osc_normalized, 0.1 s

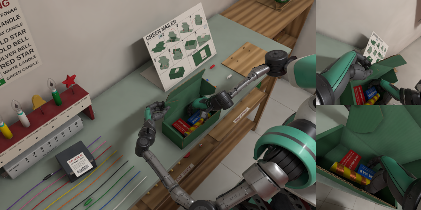R 469 69 37, -2 1 -100, 100 -5 -2, 66, tips 15 6 125, 23 87 125, 6 88 125, -10 40 66, -21 40 59. L 543 202 168, -16 -97 -15, -98 17 -4, 0, tips 16 -42 124, 22 -57 125, 6 -57 122, -12 -56 119, -27 -57 109. Base. Camera 9 809 1142, 45 -46 -76, -72 -69 0

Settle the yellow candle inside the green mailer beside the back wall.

[-0.001, 0.000, 0.030, 0.000, 0.000, 0.000, -0.29, -0.006, -0.061, -0.006, 0.000, 0.032, 0.000, 0.000, 0.032, 0.006, 0.000, 0.000, 0.024, 0.000, -0.006, 0.018, 0.000, 0.000, 0.000, 0.000, 0.000, 0.000, 1.00, 0.000, 0.000, 0.000, 0.000, 0.000, 0.000, 0.000, 0.000, 0.000, 0.000, 0.000, 0.000, 0.000, 0.000, 0.000, 0.000, 0.000, 0.000]
